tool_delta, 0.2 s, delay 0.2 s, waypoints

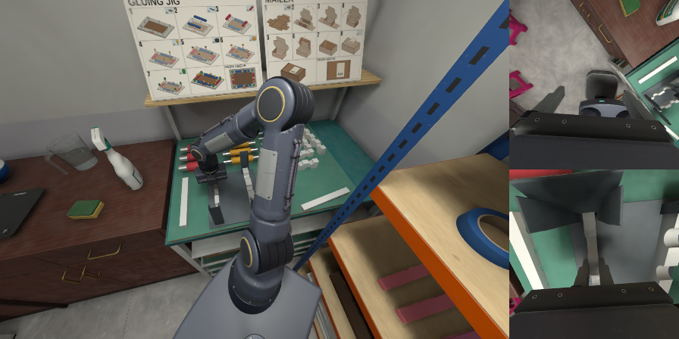R -162 588 410, 0 100 0, 97 0 22, 16. L -489 246 56, 0 100 0, 53 0 85, 110. Base. Head -58 49. Camera 638, 0 75 66, 100 0 0

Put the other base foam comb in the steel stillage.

R500500513501500500519 L500500500 B500500501 E501499
